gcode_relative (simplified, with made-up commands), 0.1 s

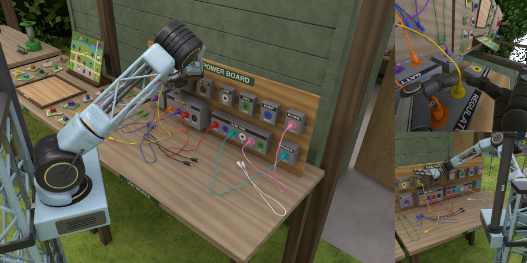R 567 652 267, -25 82 -52, -29 44 85, 18, tips 0 -22 157, 30 124 158, 0 20 160, -30 125 157. Base. Camera 178 -888 985, 29 79 -54, 94 -34 1

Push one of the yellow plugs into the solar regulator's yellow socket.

G91 G1 X-15.8 Y-16.7 Z7.1 A-0.4 B-0.2 C0.6 S22.4
M100 (thumb) 0.0 -2.2 -0.1
M100 (middle) 0.0 2.5 0.0
